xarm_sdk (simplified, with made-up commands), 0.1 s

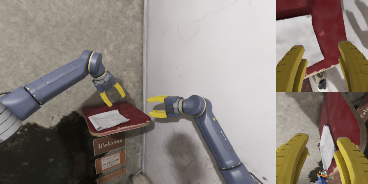R 778 -139 1293, 67 72 -21, -14 -15 -98, 51. L 799 44 1332, 47 -35 -81, 22 -84 50, 60. Camera 113 -9 1536, 97 -9 -24, -9 -100 0
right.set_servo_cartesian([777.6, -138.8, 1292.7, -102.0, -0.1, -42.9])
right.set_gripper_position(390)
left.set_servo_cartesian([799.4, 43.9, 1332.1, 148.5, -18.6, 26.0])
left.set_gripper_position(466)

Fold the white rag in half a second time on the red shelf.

right.set_servo_cartesian([777.3, -138.8, 1295.6, -102.1, -0.2, -43.0])
right.set_gripper_position(383)
left.set_servo_cartesian([792.7, 51.6, 1342.0, 151.0, -20.7, 25.1])
left.set_gripper_position(460)
